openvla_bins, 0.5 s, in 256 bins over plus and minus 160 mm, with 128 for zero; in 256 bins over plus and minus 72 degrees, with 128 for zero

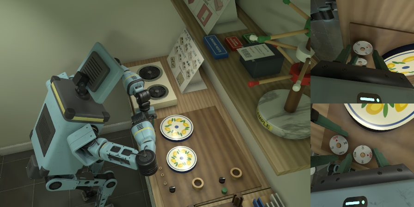R -32 192 1785, 27 50 82, 75 43 -50, 64. L -50 142 1835, 11 89 45, 98 -16 8, 64. Base. Camera 1420, -6 -71 -70

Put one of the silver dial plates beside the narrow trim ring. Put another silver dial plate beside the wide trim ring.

128 128 128 128 128 128 56 128 128 128 128 128 128 57 128 128 128
